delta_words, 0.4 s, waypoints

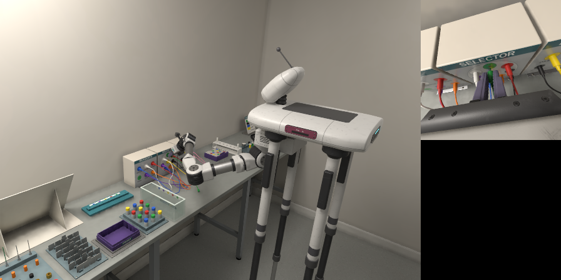R -219 815 1845, -56 70 44, 61 0 79, 11. Base. Camera 966, 2 35 94, 100 -6 0

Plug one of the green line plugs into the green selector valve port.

R left 8 away 7 tipaway 0 close 11
